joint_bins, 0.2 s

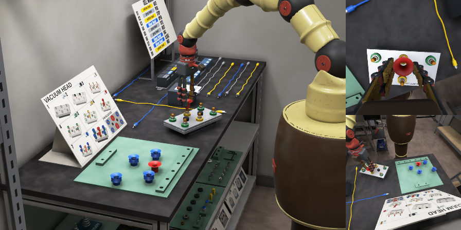R joints 52 51 24 57 0 48 -12, 494 -582 121, 0 0 -100, -64 -77 0, 46. Torso joints 414. Camera 510 1630 1006, 2 -92 -40, -100 -2 -1

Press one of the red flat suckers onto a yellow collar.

128 130 128 127 128 127 128 72 128
